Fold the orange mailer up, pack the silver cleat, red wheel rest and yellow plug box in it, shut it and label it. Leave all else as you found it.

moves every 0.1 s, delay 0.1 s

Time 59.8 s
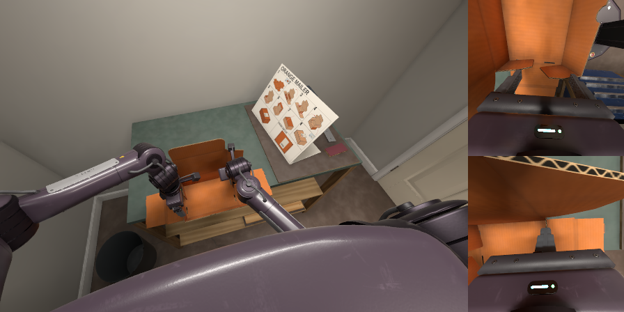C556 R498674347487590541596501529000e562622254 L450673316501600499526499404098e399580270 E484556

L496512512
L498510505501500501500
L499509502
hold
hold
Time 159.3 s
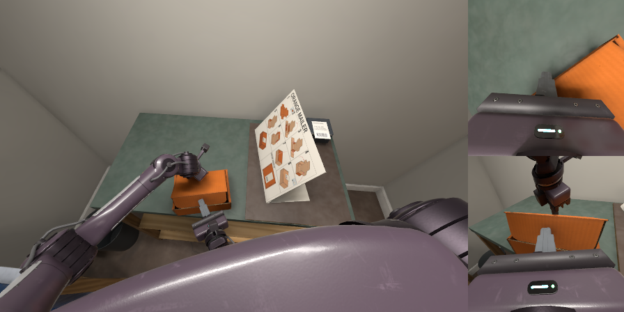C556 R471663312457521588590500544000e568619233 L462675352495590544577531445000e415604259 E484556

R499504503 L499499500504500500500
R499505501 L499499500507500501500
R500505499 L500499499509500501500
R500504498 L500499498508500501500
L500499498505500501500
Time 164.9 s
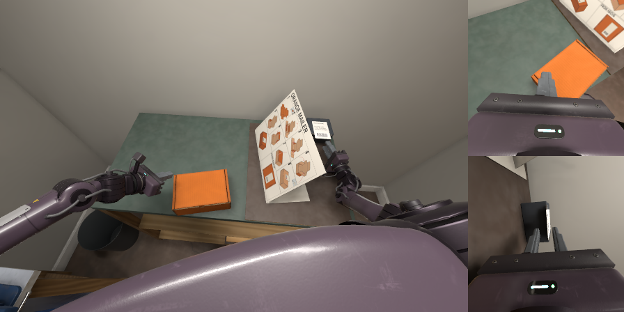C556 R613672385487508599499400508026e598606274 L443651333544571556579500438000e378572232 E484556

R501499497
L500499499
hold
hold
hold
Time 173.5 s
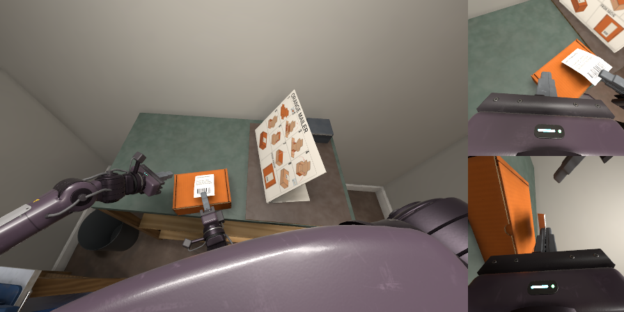C556 R474657317467509594497400508000e562618230 L443651333544571556579500438000e378573234 E484556

R502500499
L502499499
R501508505 L513501502
R500517512 L528503507500499500500
R500518511 L535507509
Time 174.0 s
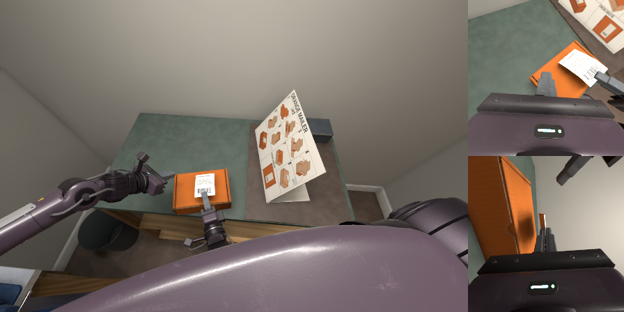C556 R474660319467509594497400508000e561619231 L447651334544570556579500438000e379573235 E484556

R501516504 L536511508
R501516496 L534514506e514516521
R502516493 L533516505e515516520
R502511495 L532517505e517517518
L531518505
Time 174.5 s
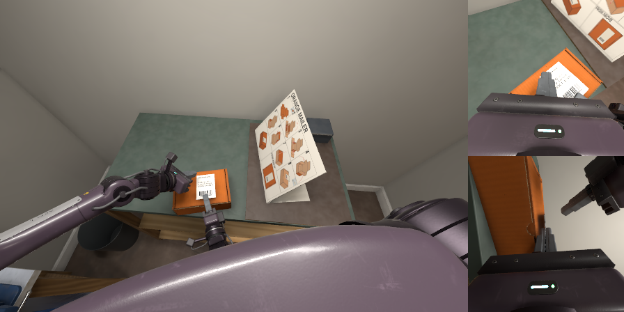C556 R474670319467508594497400508000e555619233 L467660339543570556579500439000e388585248 E484556

L521523503
L508527500
L501521499
L500512499
L501505499
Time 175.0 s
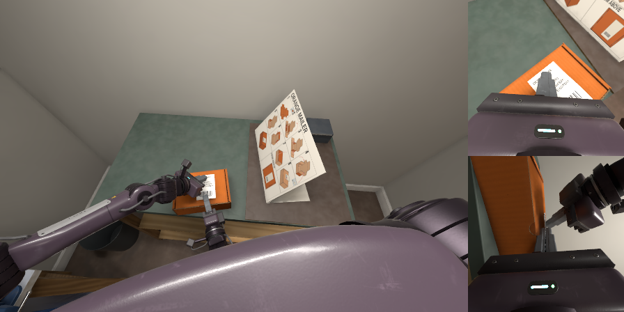C556 R474670319467509594497400508000e555619233 L472671340544570556579500439000e394591251 E484556

hold
hold
R501497499500500500510
R501496499500500500509
hold
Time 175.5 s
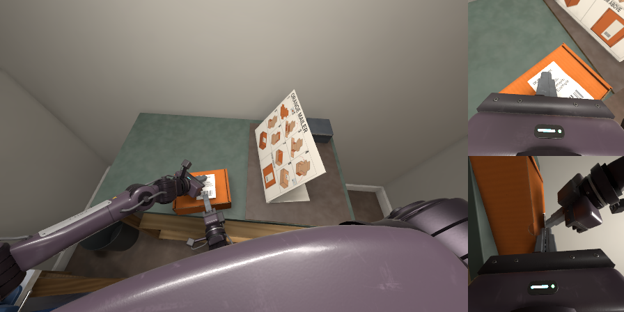C556 R474669320468509594497400508000e555620233 L472671340544570557579500439000e394591251 E484556

hold
hold
R501500496
R503499482
R508499466500500500540 L501502498
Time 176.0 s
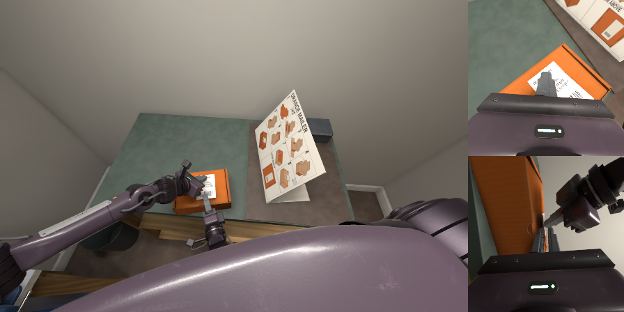C556 R474669318467509594497400508008e555619233 L472671340544570556579500439000e394591251 E484556

R521494463501500500540 L502494493
R534489467501500500540 L503488487
R544485479500500500540 L504489479
R549483490500500501540 L505498473e492496488
R550481498 L503508481
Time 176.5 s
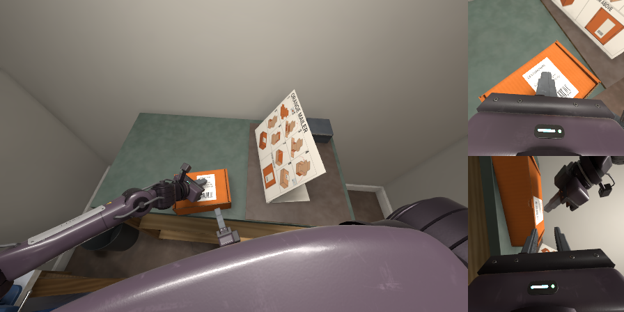C556 R490664303467509594497400509041e570614223 L473668333543571556579500439000e391590247 E484556

R550481502 L501514494
R549481503 L501510499
R546482503
R528489501 L501495495
R509496500 L502488490
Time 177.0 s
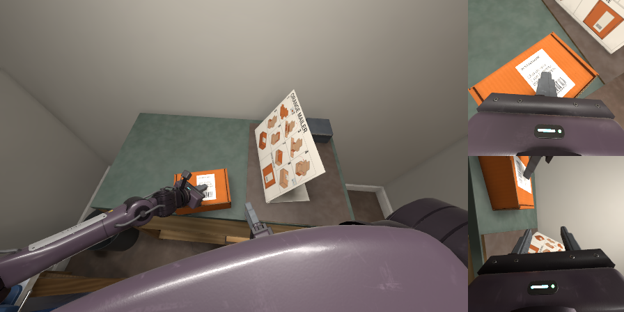C556 R515655304467509594497400509059e595603223 L473672330543570556579500439000e390591246 E484556

L502489480
L502497472
R500500498 L502508479
L502513493
L502510500
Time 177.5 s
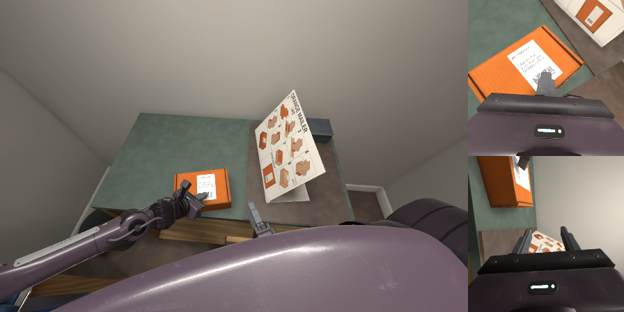C556 R516654304467509594498400508059e597602223 L474671321543571556579500439000e388590240 E484556

L501502501
L500491499
L497479498500500501540
L479477493503500501540e483480487
L461481486505500500540e477472474
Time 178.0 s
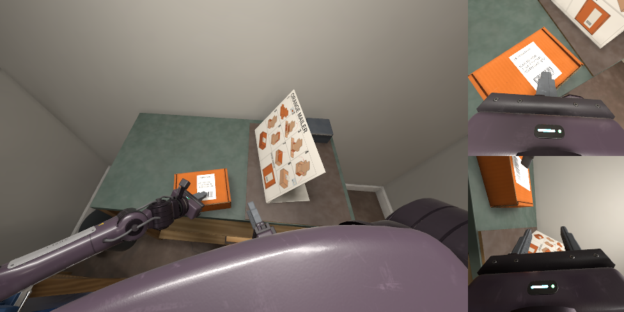C556 R516654303467509594498400508059e596602222 L473666320543570557579501439000e387589239 E484556

L452483483506500500540e478468467
L451484483506500501540
L452485484506500501540
L453484485506500500532
L453484485505500500500
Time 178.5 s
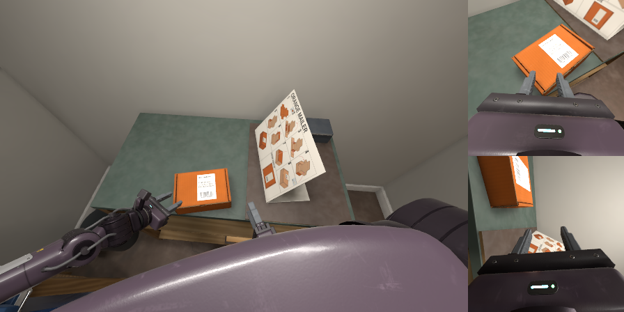C556 R516654304467509594498400508059e597602223 L446658312542564564579508440049e377572222 E484556

L456485485505500501500
L473491491
L492497497
hold
hold
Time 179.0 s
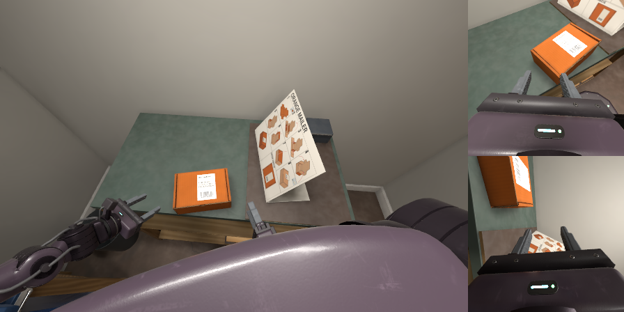C556 R516654304467509594498400508059e597602223 L431653307542561567579512440060e375559211 E484556

hold
hold
hold
R502500498 L502500498
L502500499
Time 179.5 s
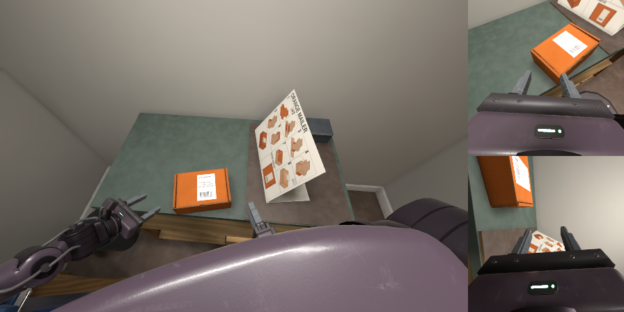C556 R516654304467509594498400508059e597602223 L431653307541561567579512440060e374559211 E484556

hold
hold
hold
L501499499501500500500
hold
hold
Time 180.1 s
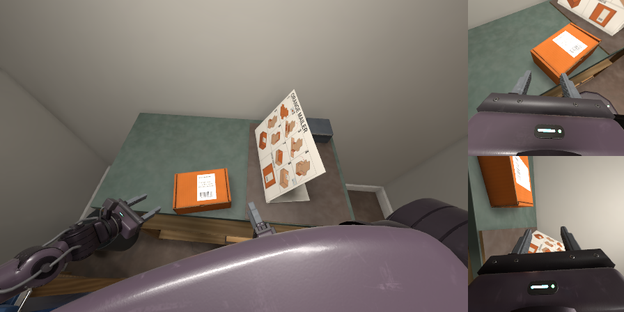C556 R516654303467509594498400508059e597602223 L431653307542561568579512440060e374560211 E484556

hold
hold
hold
hold
hold
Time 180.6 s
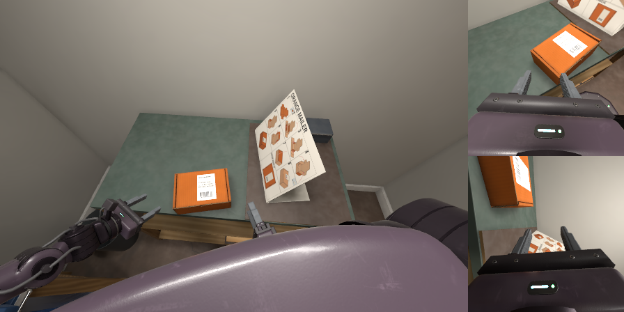C556 R516654303467509594498400508059e597602223 L431653307542561568579513440060e374560211 E484556

hold
hold
hold
hold
hold
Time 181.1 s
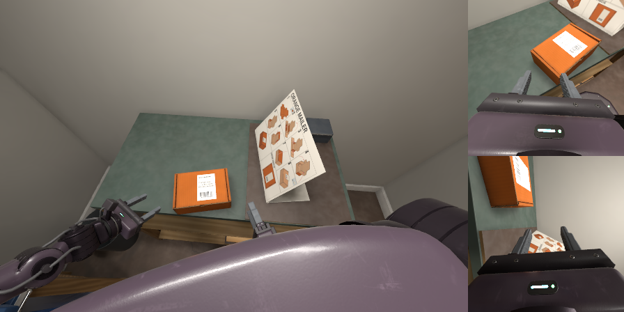C556 R516654303467509594498400508059e597602223 L431653307542561568579513440060e374560211 E484556

done
